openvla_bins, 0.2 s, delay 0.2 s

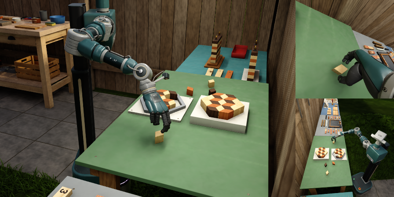R 48 110 1182, -1 91 42, 54 36 -76, 49, tips 15 15 124, 24 78 125, 6 79 125, -10 40 66, -21 39 60. Base. Camera 650, 1 -91 -41

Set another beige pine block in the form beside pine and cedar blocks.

128 128 128 128 128 128 131 128 128 128 128 128 128 128 128 128 128 128 128 128 128 128 128 128 128
